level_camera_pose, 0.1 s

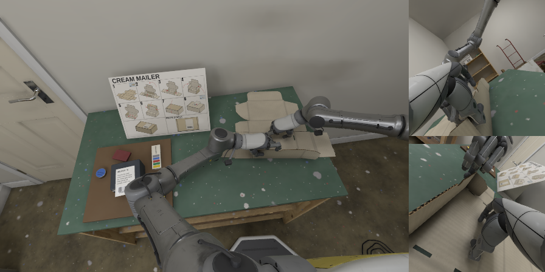R 292 816 497, -1 100 6, -100 -1 0, 30, tips 14 19 122, 16 83 123, 6 47 80, -11 44 72. L 227 749 387, 63 78 0, -78 63 0, 31, tips 14 -18 122, 16 -82 123, 7 -47 80, -11 -43 71. Base. Camera 823, -5 84 54, 100 6 0
R573704374499600506400499500030t500500500i500500500m500500500r500500500 L557687347563578500422563500031t500500500i500500500m500500500r500500500 B500500500

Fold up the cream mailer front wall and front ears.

R573707373500600505400500499034t499498502i500505503 L557687347563578500422563501029t500499500
